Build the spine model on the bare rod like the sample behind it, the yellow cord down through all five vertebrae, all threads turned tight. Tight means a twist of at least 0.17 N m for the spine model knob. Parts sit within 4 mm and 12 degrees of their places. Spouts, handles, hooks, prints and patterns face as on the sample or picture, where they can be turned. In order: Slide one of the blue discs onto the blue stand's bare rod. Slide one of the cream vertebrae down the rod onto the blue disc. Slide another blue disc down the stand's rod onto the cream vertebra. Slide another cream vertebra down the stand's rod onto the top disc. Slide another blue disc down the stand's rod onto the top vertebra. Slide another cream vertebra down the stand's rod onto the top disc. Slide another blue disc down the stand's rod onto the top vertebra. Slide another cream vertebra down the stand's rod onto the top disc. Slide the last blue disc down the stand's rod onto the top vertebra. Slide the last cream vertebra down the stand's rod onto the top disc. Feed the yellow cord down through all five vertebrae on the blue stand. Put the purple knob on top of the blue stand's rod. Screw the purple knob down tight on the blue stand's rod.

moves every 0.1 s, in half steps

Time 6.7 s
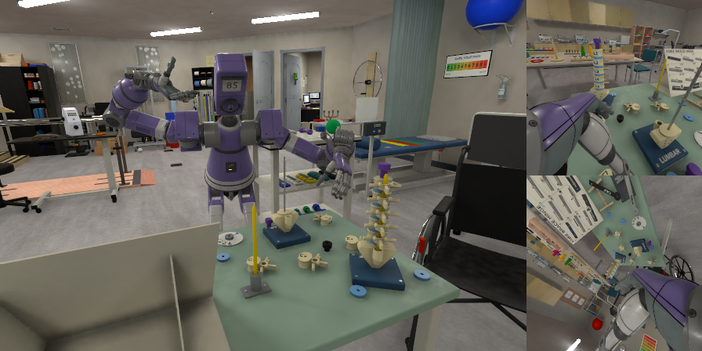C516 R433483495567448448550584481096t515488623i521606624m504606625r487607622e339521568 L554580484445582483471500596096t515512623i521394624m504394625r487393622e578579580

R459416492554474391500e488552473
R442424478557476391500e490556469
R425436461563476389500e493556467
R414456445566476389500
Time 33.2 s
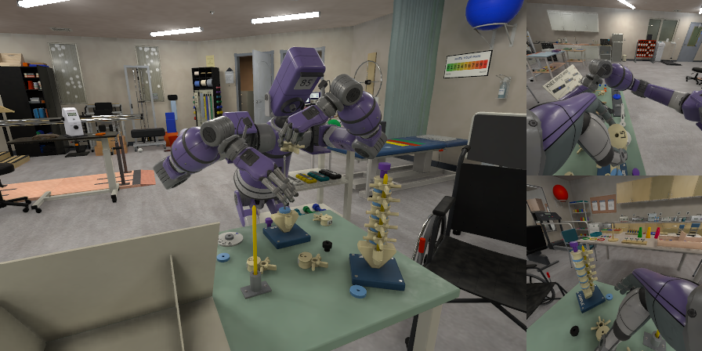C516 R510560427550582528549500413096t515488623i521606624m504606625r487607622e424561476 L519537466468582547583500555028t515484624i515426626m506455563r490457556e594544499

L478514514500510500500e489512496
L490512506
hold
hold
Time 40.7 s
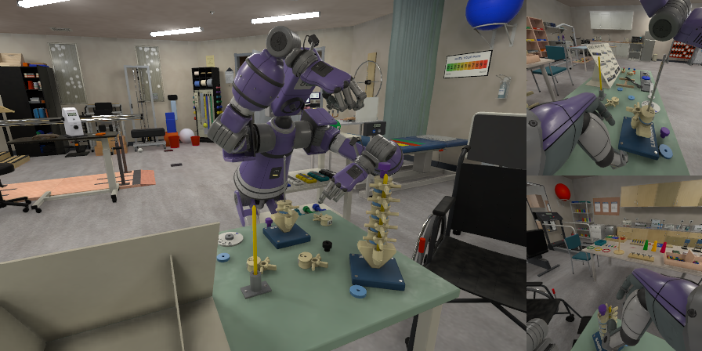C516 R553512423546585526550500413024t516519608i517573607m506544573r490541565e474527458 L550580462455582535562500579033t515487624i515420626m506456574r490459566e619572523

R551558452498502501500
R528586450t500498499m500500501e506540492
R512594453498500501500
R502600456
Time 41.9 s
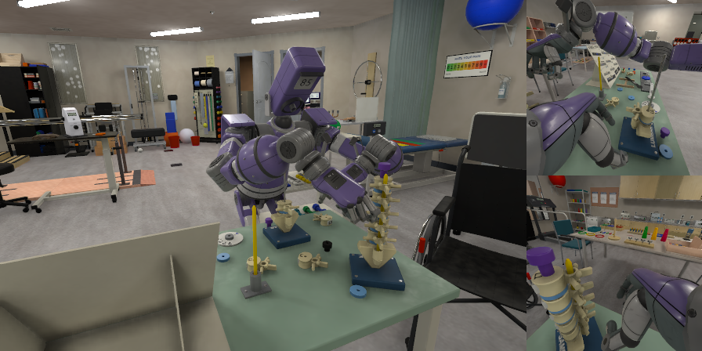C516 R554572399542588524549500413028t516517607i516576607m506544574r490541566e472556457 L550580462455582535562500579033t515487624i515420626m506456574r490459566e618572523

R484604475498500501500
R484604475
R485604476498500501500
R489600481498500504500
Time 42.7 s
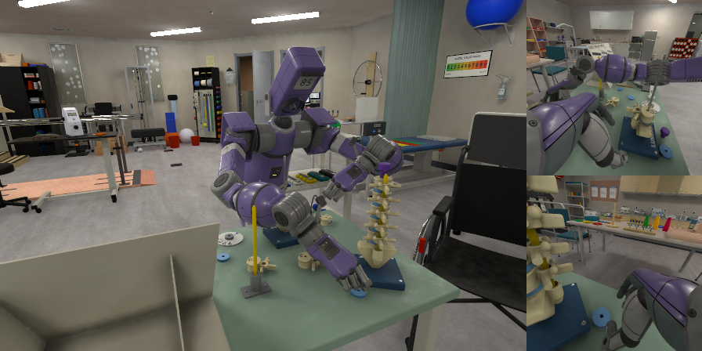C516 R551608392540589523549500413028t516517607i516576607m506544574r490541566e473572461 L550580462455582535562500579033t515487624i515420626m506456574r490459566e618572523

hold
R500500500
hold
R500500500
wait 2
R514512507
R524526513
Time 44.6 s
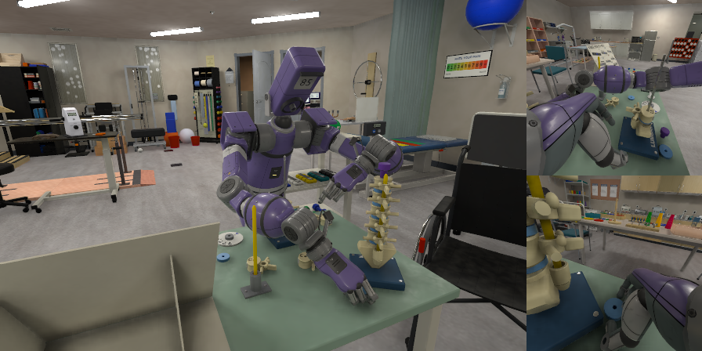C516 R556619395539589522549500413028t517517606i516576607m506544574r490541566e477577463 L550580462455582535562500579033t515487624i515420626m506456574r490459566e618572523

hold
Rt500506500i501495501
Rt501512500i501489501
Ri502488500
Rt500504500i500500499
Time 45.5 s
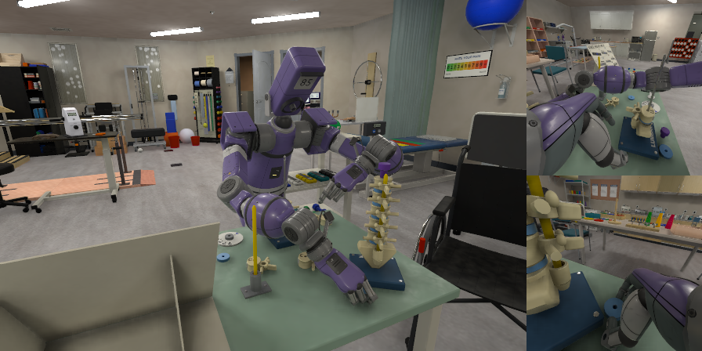C516 R556619395539589522549500413020t518522606i517571607m506544572r490541564e477577463 L550580462455582535562500579033t515487624i515420626m506456574r490459566e618572523

Rm500500497r500500497
hold
Rm500500497r500500497
R498496501e493494495
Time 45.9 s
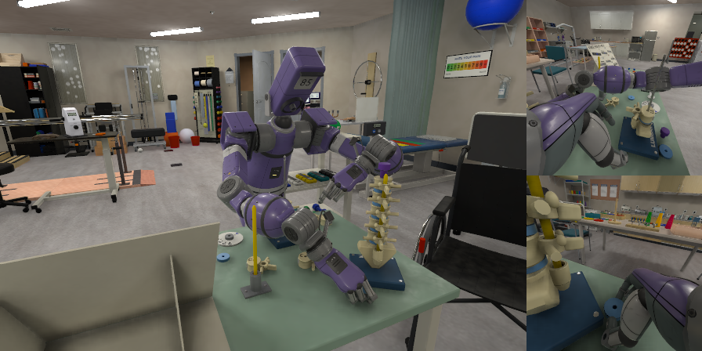C516 R556619395540589522549500413020t517522606i517570607m506544569r490541560e477577463 L550580462455582535562500579033t515487624i515420626m506456574r490459566e618572523

R498478501t499503499m500500497r500501497
R495454507500498500500i500496499m500500497r500501497
R489432518500492500500t500501499i500497499r500501498
R480426535500488500500m500501500r500500501
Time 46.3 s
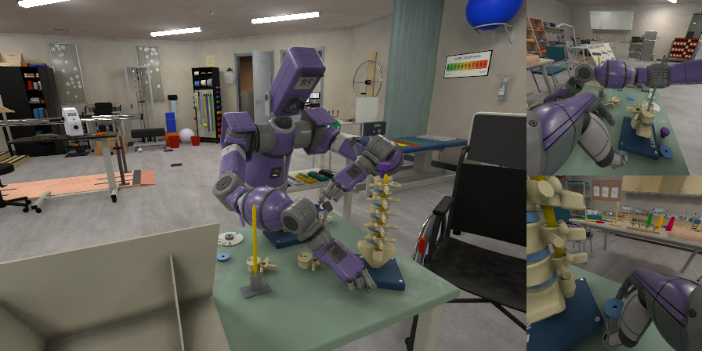C516 R555611397539589523551500414020t517522606i517571608m506544565r490542557e473574462 L550580462455582535562500579033t515487624i515420626m506456574r490459566e618572523

R470426552500486500500m500500502r500500502
R464428565502486499500r500500502
R460430571502486499500i501496499m500500501
R459432572503486500500t500502500i501495499m500500499e434480506
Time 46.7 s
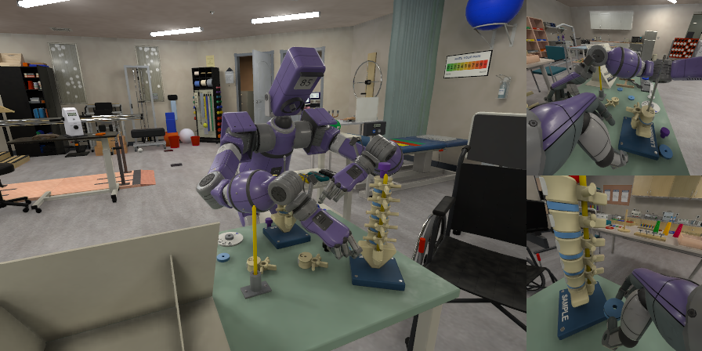C516 R548596409537589526559499419020t517522606i517571608m506544567r490542559e460572462 L550580462455582535562500579033t515487624i515420626m506456574r490459566e618572523

R460432573501484502500t500503499r500500499e437474506
R460430573500484500500i501495498m500501498r500501498
R460430573502484499500m500501498
R460430573503484500500m500501498r500501498
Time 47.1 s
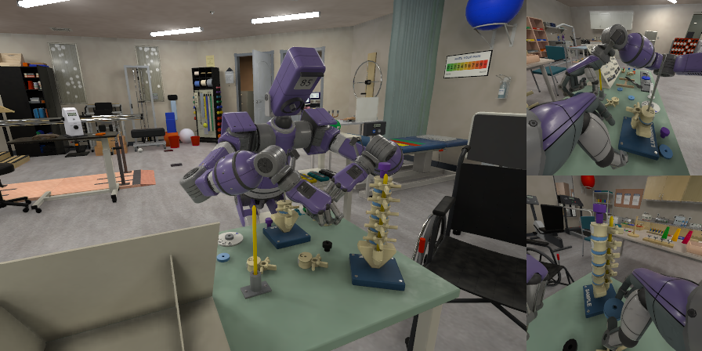C516 R540581425534590529567499426021t517522606i517570608m506545565r490543557e447568464 L550580462455582535562500579033t515487624i515420626m506456574r490459566e618573523

R462430572503484500500m500500498
R462428572501484502500
R462430569501484502500
R462428569502484499500
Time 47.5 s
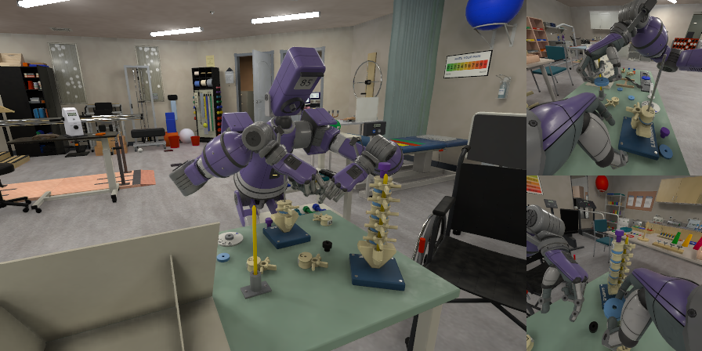C516 R531567440530590533574500433021t517522606i517570608m506545563r490543556e439562466 L550580462455582535562500579033t515487624i515420626m506456574r490459566e618572523

R465428570502484499500
R465426570503486500500
R466426571501486502500
R466434571500484500500e481464506
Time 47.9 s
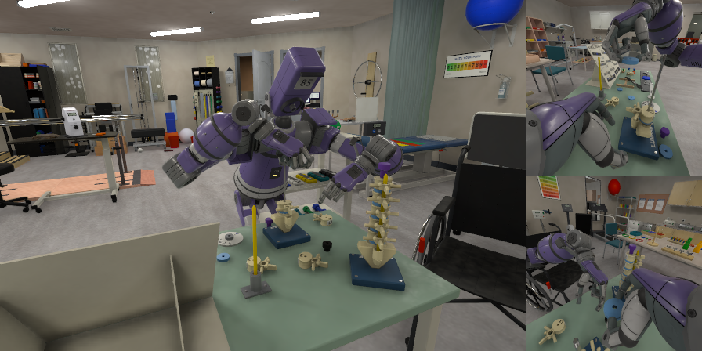C516 R524552455526590535581500441021t517522606i517570608m506545563r490543556e435556467 L550580462455582535562500579033t515487624i515420626m506456574r490459566e618572523

R467444570502486499500
R471466562503488500500
R479492547503490500500
R486506527
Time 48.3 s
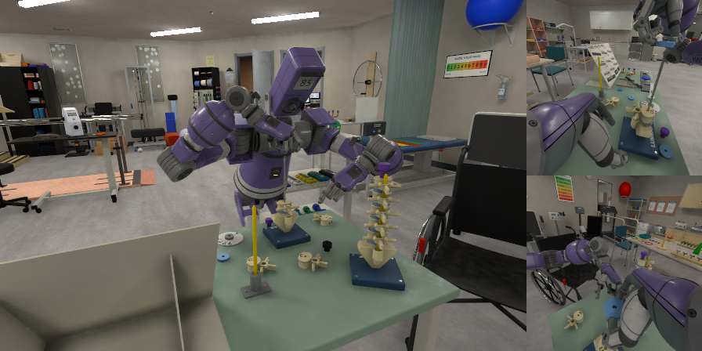C516 R518545467523590538585500448021t517522606i517570608m506545563r490543556e430552470 L550580462455582535562500579033t515487624i515420626m506456574r490459566e619573523

R493506514t500501499i500496499
Ri500497500m500500502r500499502
Rm500499503r500499503
Ri500497499m500499504
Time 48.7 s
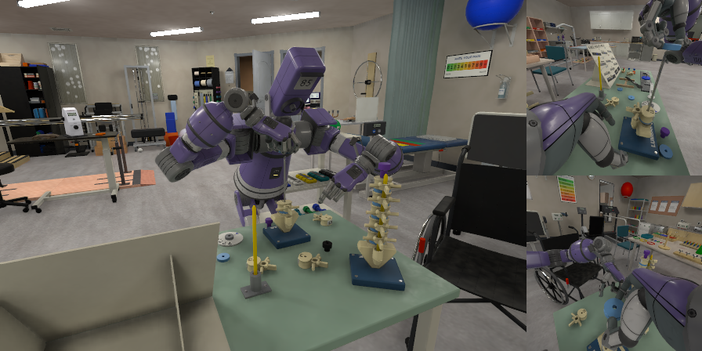C516 R517546469523589539586500449021t517522606i517571608m506544565r490542558e429552471 L550580462455582535562500579033t515487624i515420626m506456574r490459566e619573523

Rr500499502
hold
hold
R499508498
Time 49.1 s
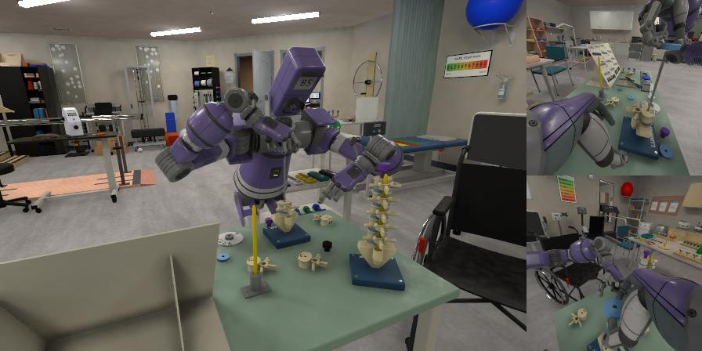C516 R517546469523589539586500449020t517522606i517571608m506544567r490541560e429552471 L550580462455582535562500579033t515487624i515420626m506456574r490459566e619573523

R497516497
R497520497
R499520498
R502526499
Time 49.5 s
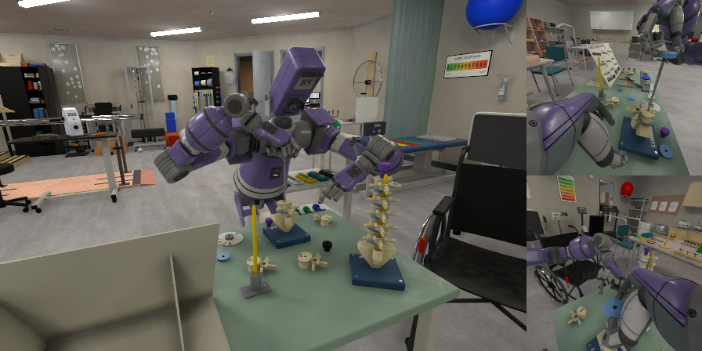C516 R517550469523589539586500449020t517522606i517571608m506544567r490541560e427554472 L550580462455582535562500579033t515487624i515420626m506456574r490459566e619573523

R500538500
R500556500
R500572500
R500584500
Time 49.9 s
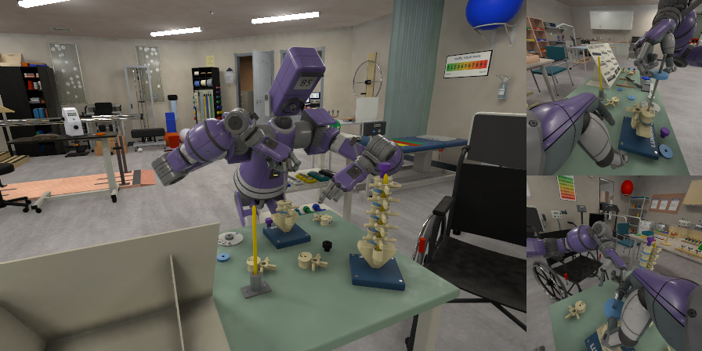C516 R517562469523589539586500449020t517522606i517571608m506544567r490541560e423558476 L550580462455582535562500579033t515487624i515420626m506456574r490459566e619573523

R500588500
R500590500
R500584500m500500501r500500501
R500568500
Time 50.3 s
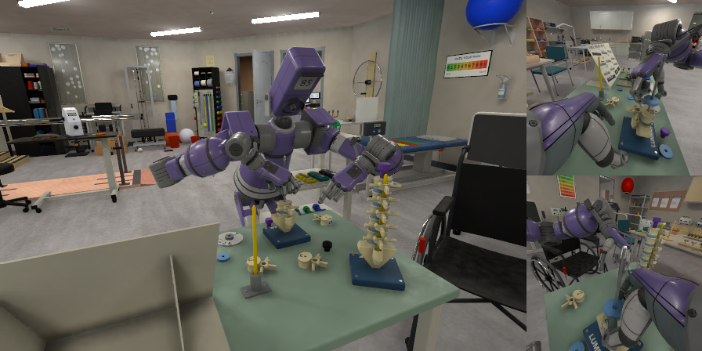C516 R517580469523589539586500449020t517522606i517571608m506544568r490541560e418562483 L550580462455582535562500579033t515487624i515420626m506456574r490459566e619573523

R499548498
R500534500t501500500
R500524500
R500512500
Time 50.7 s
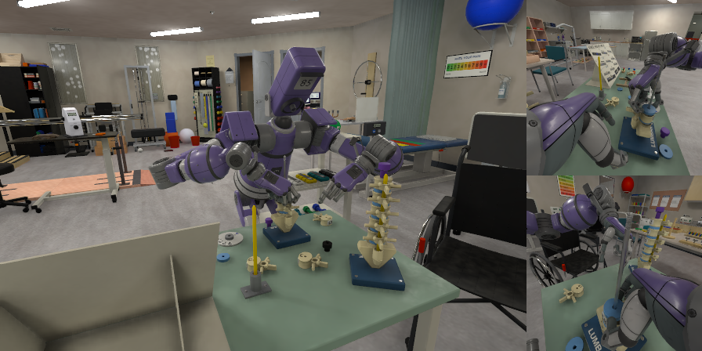C516 R517587469523589539586500449021t518522606i517571608m506544568r490541561e416564485 L550580462455582535562500579033t515487624i515420626m506456574r490459566e619573523

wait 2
Ri500499500
Ri500499500
Rt500499500i500501500
Rt500498500i500502500
Rt500497500i500503500
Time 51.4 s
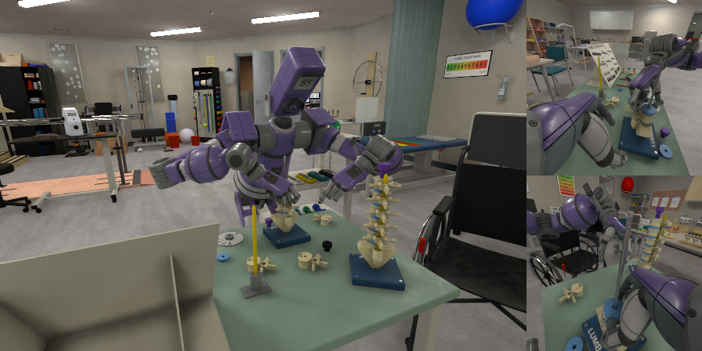C516 R517587468523589539586500449022t518521606i517572607m506544568r490541561e416564485 L550580462455582535562500579033t515487624i515420626m506456574r490459566e619573523

Rt498497500i499503500
Rt499498500i499504500m500500501r500500501
Rt499499500m500500503r500499503
Ri500501500m500500504r500499504
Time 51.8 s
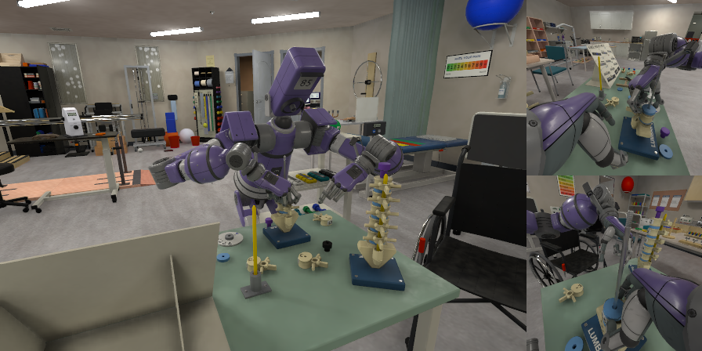C516 R517587468523589539586500449027t517518606i516576607m506544569r490541562e416564485 L550580462455582535562500579033t515487624i515420626m506456574r490459566e619573523

Rm500500504
Rm500500503r500500502
hold
Rm500500501r500500501
R497492497i500501500e497490500 Lt500501500
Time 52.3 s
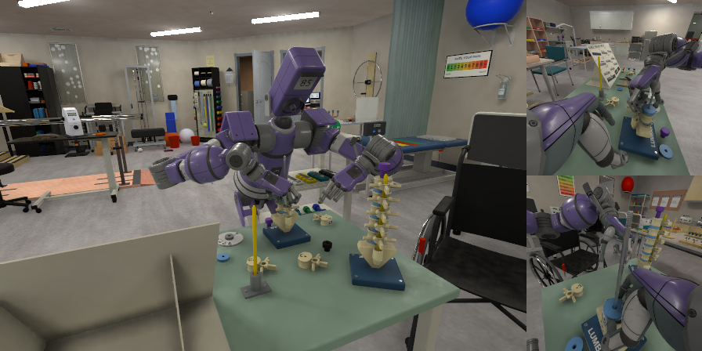C516 R517587469523589539586500449027t517518606i516576607m506544574r490540566e416564485 L550580462455582535562500579033t515487624i515420626m506456574r490459566e619573523

R495478491
R485468476500504500500 L496492501500496500500
R474470457500514500500 L488478508500492500500i500499500
R464482439502524499500 L465474514499486498500
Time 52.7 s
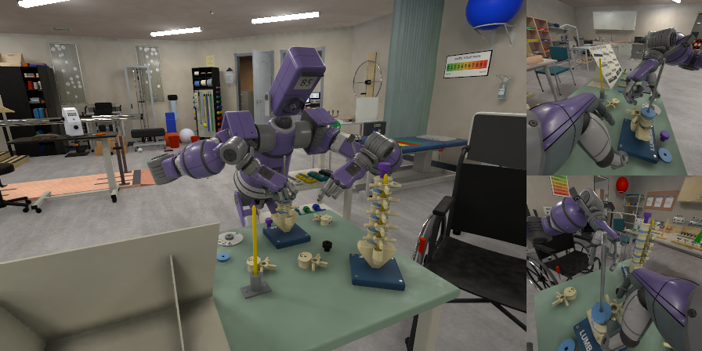C516 R513581462526589537582500443028t517518606i516577607m506544574r490540566e415560485 L548578463454582534559500581034t515487624i515419626m506456574r490459566e619572523

R460502434503532497500 L436488520497480497500
R451518437503536497500 L420510508497474497500
R439528450500536497500 L428530480499472496500
R428532462500536497500 L450542445499472496500
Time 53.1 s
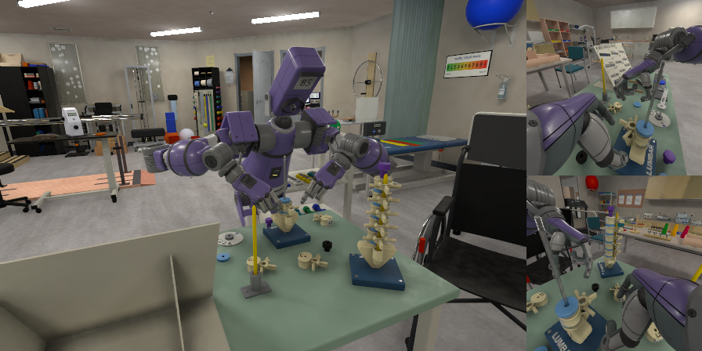C516 R502585450536588531565500424028t517518606i516577607m506544574r490540566e408552493 L533581461451584524543500590035t515487624i515419626m506456574r490459566e616573521

R423530468502534499500 L478546419497472497500
R421530472502536499500 L499548403497470497500
R420528474500536497500 L514548396498468494500
R420528477500536497500e494438542 L521546401498468494500
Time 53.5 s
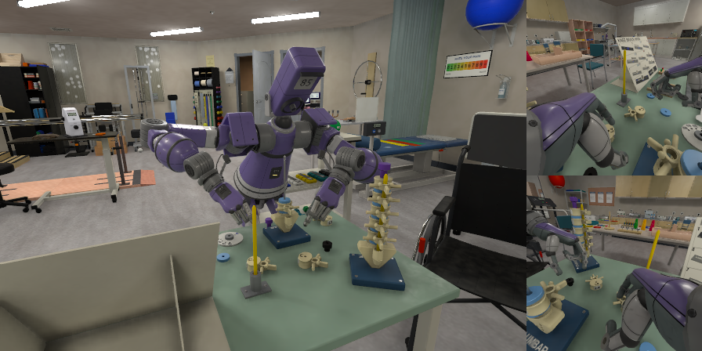C516 R486591444545587521544499410028t517518606i516577607m506544574r490540566e402532505 L533590441450586512523500597035t515487624i515419626m506456574r490459566e609575515

R417530476500536497500e497452537 L523548404498468494500
R418532478502536496500e497458534 L518548422499472496500
R418534478502536499500e501468523 L506544448499478496500
R428540480502536499500e503474510 L499532472499486496500
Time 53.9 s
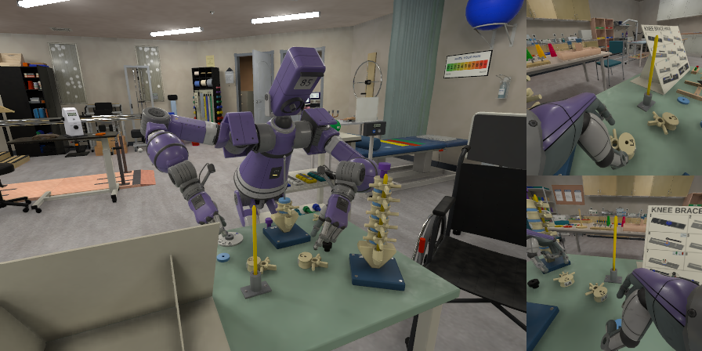C516 R469598438550586510519500402028t517518606i516577607m506544574r490540566e402524511 L535600427451587503506499600035t515487624i515419626m506456574r490459566e602576511

R439546481500534497500e515468487 L498518488
R454544486500528497500e534444463
R478532493500518500500e556424439
R502522499500508500500e559438434
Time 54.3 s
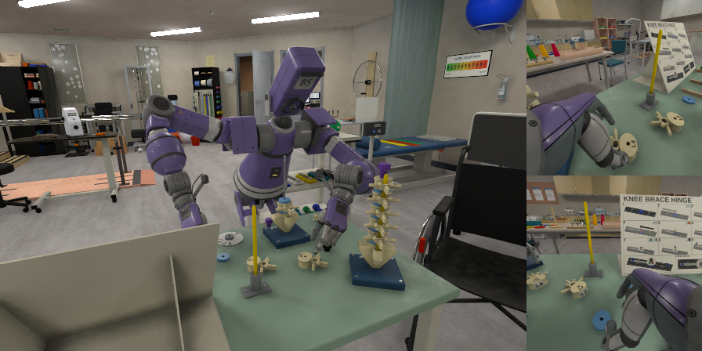C516 R462606436553585501502500400028t517518606i516577607m506544574r490540566e408514505 L535601426452588502504500600035t515487624i515419626m506456574r490459566e601577510

R507520499500506500500e547464447
R503514500
R500508500500504500500 L500500500
hold
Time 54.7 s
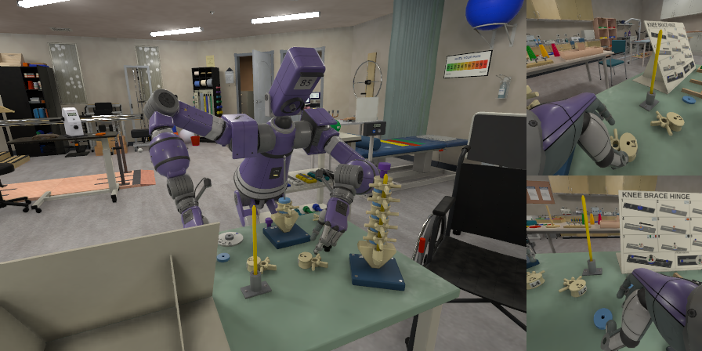C516 R463608435553585499499500400028t517518606i516577607m506544574r490540566e414509498 L535601426452588502504500600035t515487624i515419626m506456574r490459566e601577510

hold
hold
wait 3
R498500501
hold
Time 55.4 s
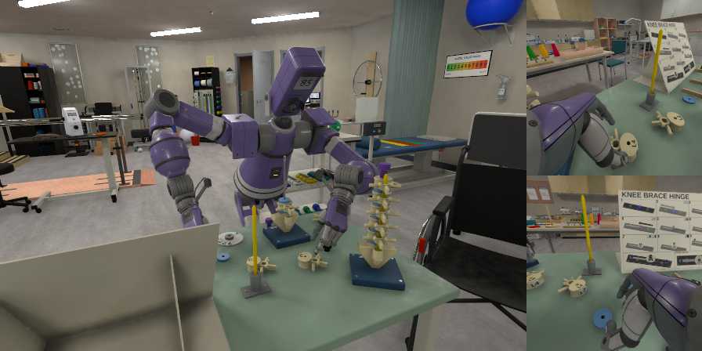C516 R463608436553585499499500400028t517518606i516577607m506544574r490540566e415509497 L535601426452588502504500600035t515487624i515419626m506456574r490459566e601577510

hold
hold
L484512500
L472526501
L467538502
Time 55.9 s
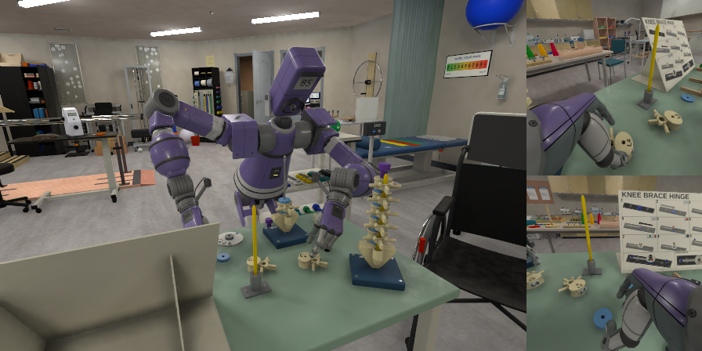C516 R463608436553585499499500400028t517518606i516577607m506544574r490540566e414509498 L531604426452588502504500600035t515487624i515419626m506456574r490459566e599578510

L474540501500498500500
L486536502
L493530501e497510505
L500516500e503502503
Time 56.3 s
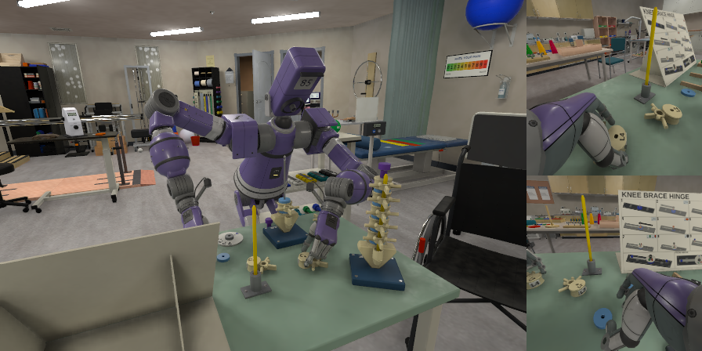C516 R463608436553585499499500400028t517518606i516577607m506544574r490540566e415509498 L529611426452588502504500600035t515487624i515419626m506456574r490459566e597582510

L500508500
L500502500
hold
Lt500497500i500503500
Lt500491500i500508500
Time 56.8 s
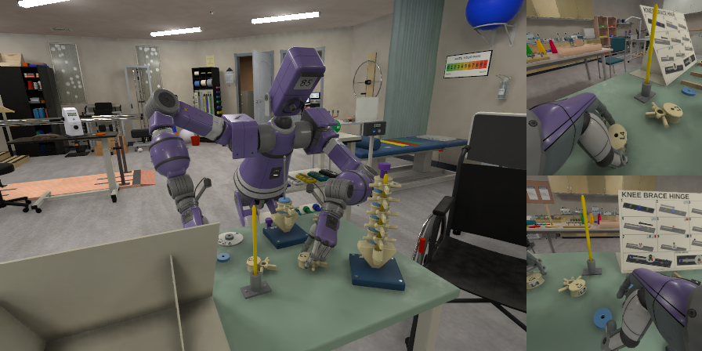C516 R463608436553585499499500400028t517518606i516577607m506544574r490540566e414509498 L529612426452588502504500600032t515486624i515421626m506456574r490459566e597582511

Lt500488500i500512500
Lt500498500i501503500
Lt500496499i501505499m500500499r500500498
Lt500493498i501508498m500500497r500500497
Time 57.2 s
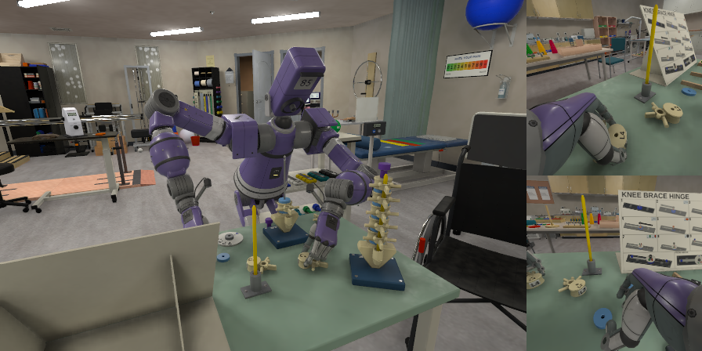C516 R463608436553585499499500400028t517518606i516577607m506544574r490540566e414509498 L529612426452588502504500600026t515482624i515425626m506456573r490459565e597582511

hold
Lt501490499i501509499m500500497r500500497
Lm500500497r500500497
Lm500500497
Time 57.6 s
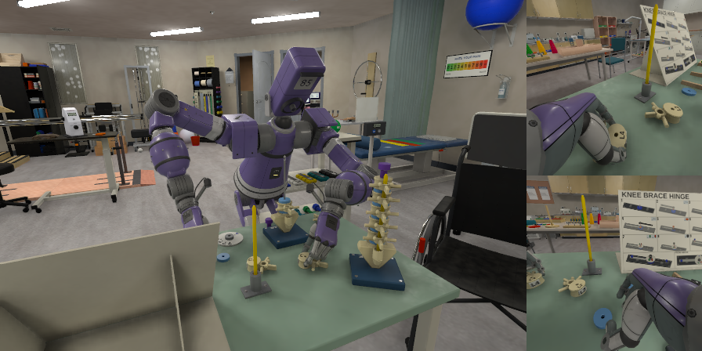C516 R463608436553585499499500400028t517518606i516577607m506544574r490540566e414509498 L529612426452588502504500600025t515481624i515426626m506456569r490459561e597582511

Lm500500497r500499497
L500496500
L500482500m500500497r500499497
L500462500498502501500
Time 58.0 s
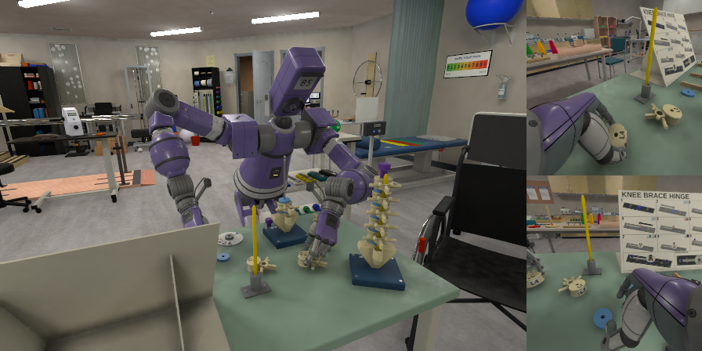C516 R463608436553585499499500400028t517518606i516577607m506544574r490540566e414509498 L529610426452587502504500600025t515481624i515425626m506456566r490458558e597581510

L500436503500510500500m500500497r500499497
L497416508500518500500
L494404518500524500500
L491406526500526500500m500499499
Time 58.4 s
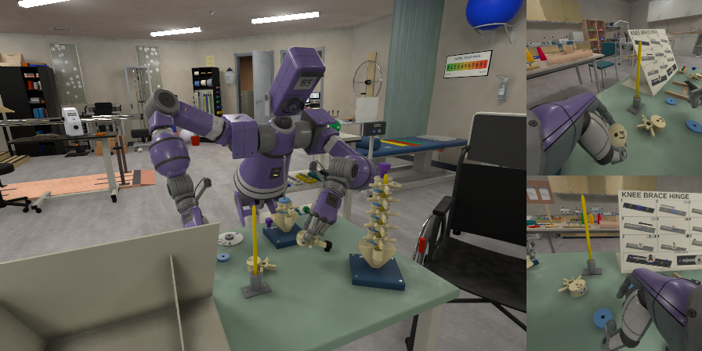C516 R463608436553585499499500400028t517518606i516577607m506544574r490540566e414509498 L528593429452587508517500599025t515481624i515425626m506456564r490457556e598574507

L490400532500528500500e510446484
L489402536501528502500e508446485
L490402537501528502500
L488406539500526500500
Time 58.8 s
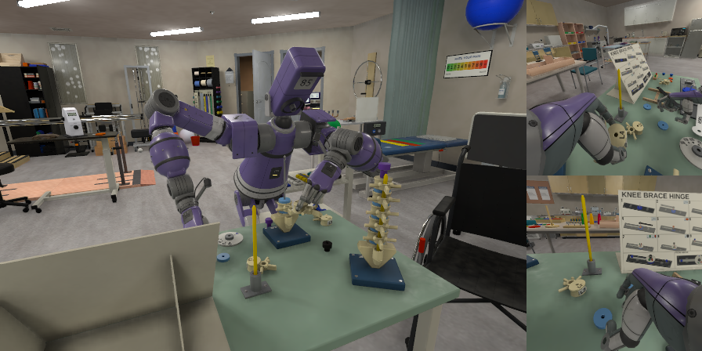C516 R463608436553585499499500400028t517518606i516577607m506544574r490540566e414509498 L526572437454587517536500593025t515481624i515425626m506455563r490457556e600564504

L485404541500526500500
L484408543502528499500
L485408544502528499500
L485412547500526500500
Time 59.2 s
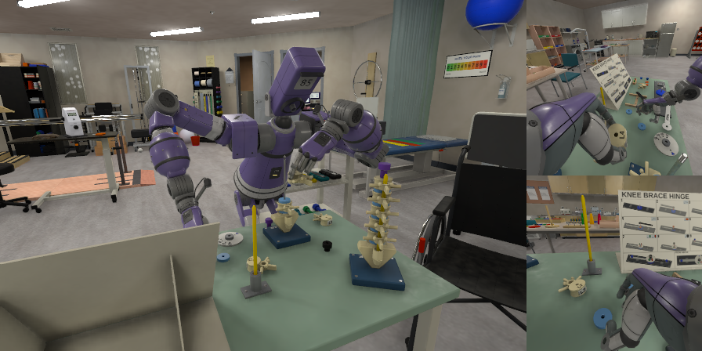C516 R463608436553585499499500400028t517518606i516577607m506544574r490540566e414509498 L523553446459588526553500585025t515481624i515425626m506455563r490457556e598553501

L483416554500526500500
L481420561500528500500
L479440568501526502500
L479462568501524502500e500482500
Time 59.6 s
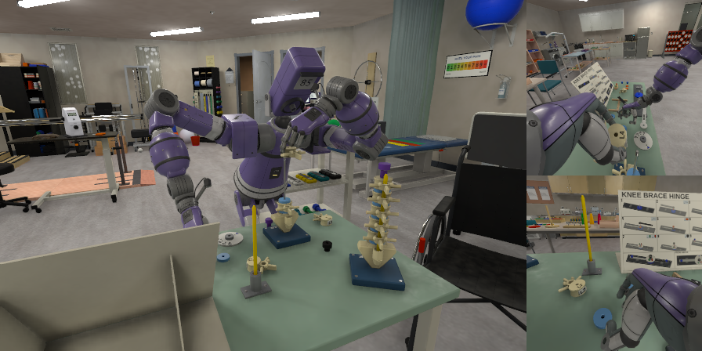C516 R463608436553585499499500400028t517518606i516577607m506544574r490540566e414509498 L519538460464587533568500573025t515481624i515425626m506455563r490457556e595545499

L483486557500518500500
L488504542500512500500
L493510522
L498506507503502500500
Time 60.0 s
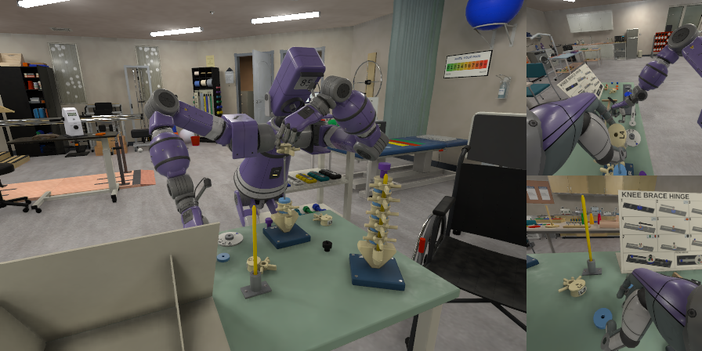C516 R463608436553585499499500400028t517518606i516577607m506544574r490540566e414509498 L517539468467588535573500568025t515481624i515425626m506455563r490457556e596546500

Lt502491499
L500500500500502500500
hold
hold
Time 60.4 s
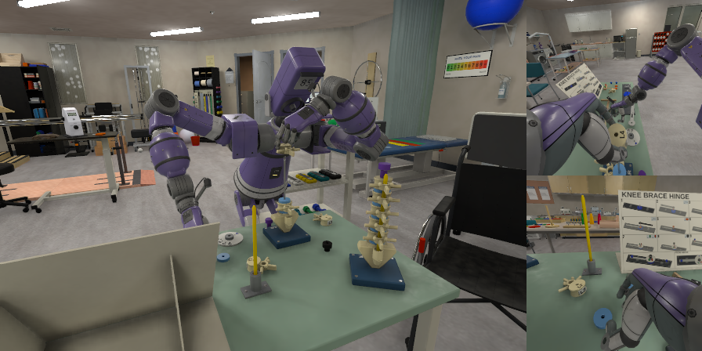C516 R463608436553585499499500400028t517518606i516577607m506544574r490540566e414509498 L517539468467587536574500567025t516481625i515425626m506455563r490457556e596546500

L503508500
L503516500
L503520500
R503502500 L500524500
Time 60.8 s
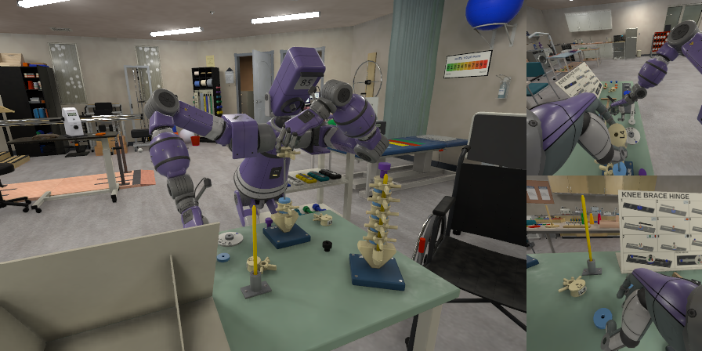C516 R463608436553585499499500400028t517518606i516577607m506544574r490540566e414509498 L517542468467587536574500567025t516481625i515425626m506455563r490457556e597548500

R514512501 L500538500
R527524501 L500554500
R528534499 L501572502
R526540499 L500588500
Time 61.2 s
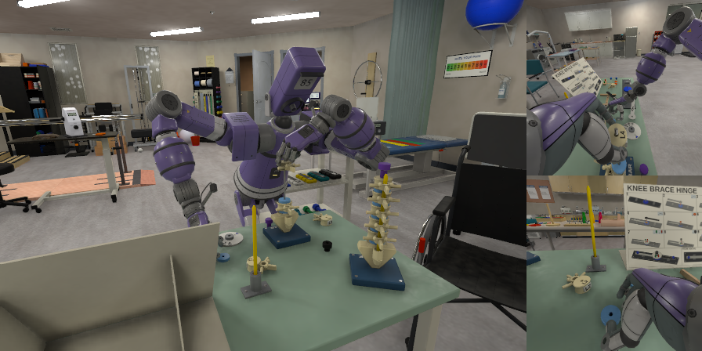C516 R468614436553585500499500400028t517518606i516577607m506544574r490540566e418510491 L517555468467587536574500567025t517481625i515426626m506455563r490457556e599556502

R514536501 L500596500
R506528500 L500594500
R500516500 L501580502
L500564500
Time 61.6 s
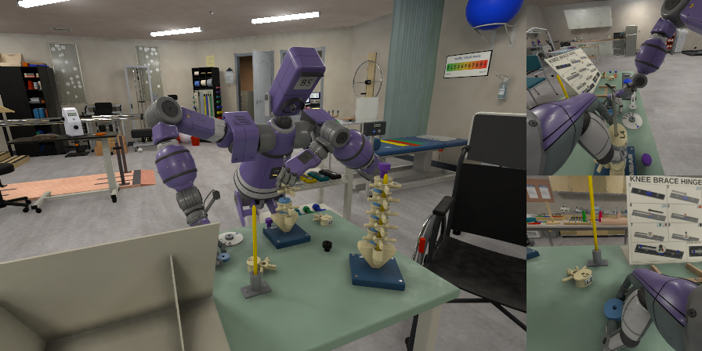C516 R469619436553585499499500400028t517518606i516577607m506544574r490540566e419515487 L517573468467587536574500567025t517481625i515426626m506455563r490457556e601569506

R500502500 L500542500
Rt499499500 L500530500
L500512500
Lt499491498
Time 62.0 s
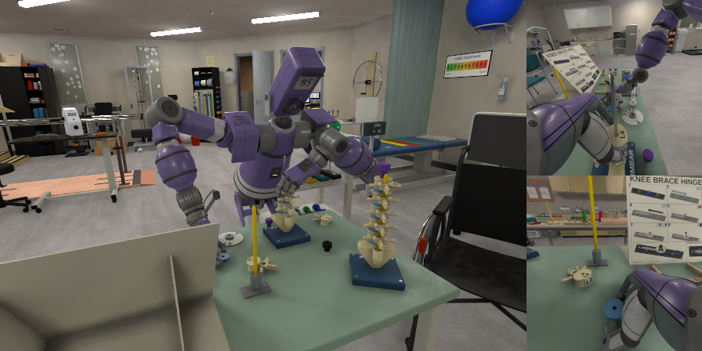C516 R469619436553585499499500400028t517517606i516576607m506544574r490540566e419515487 L517578468467587536574500567025t517481625i515426626m506455563r490457556e601573508

hold
hold
Rt500505500i500495500 Lt500496499i500505499
Rt501511500i501489500 Lt501500500i500501500
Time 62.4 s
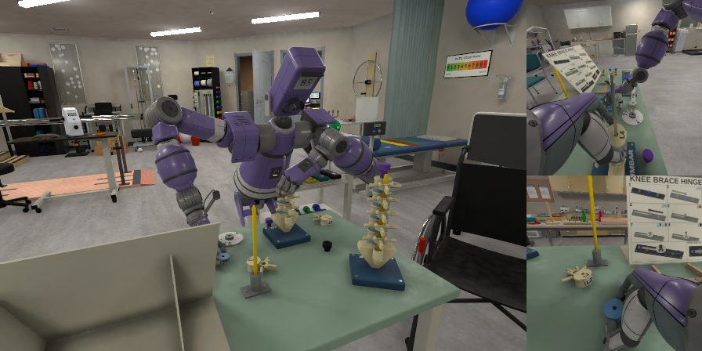C516 R469619436553585499499500400025t517519606i516574607m506544574r490540566e419515487 L517578468467587536574500567026t515481624i515425626m506455563r490457556e601572508

Rt501512500i501488501 Lt501501500i500499500
Rt500507500i500498500 Lt501501500i500498500
Rt499498499i500499499 Lt500502500i500498500
Rt499501498i501496497m500500497r500500497 Lt500503500i500497500
